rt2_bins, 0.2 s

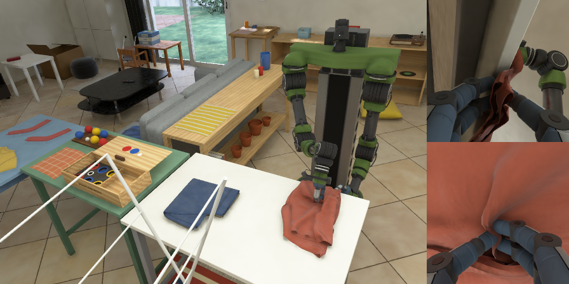R 641 119 814, 0 0 -100, -100 -4 0, 0, tips 0 -8 143, 12 3 146, -12 4 146. L 490 161 751, 76 -28 59, -56 20 81, 2, tips 0 11 147, 12 -10 148, -12 -7 148. Base. Camera 1801 401 1852, -69 -50 -52, -54 84 -9

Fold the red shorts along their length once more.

0 128 128 128 128 128 128 255 128 128 128 128 128 128 128 128 128 127 128 129 130 136 128 255 128 128 128 128 128 128 128 128 128 128 128 128
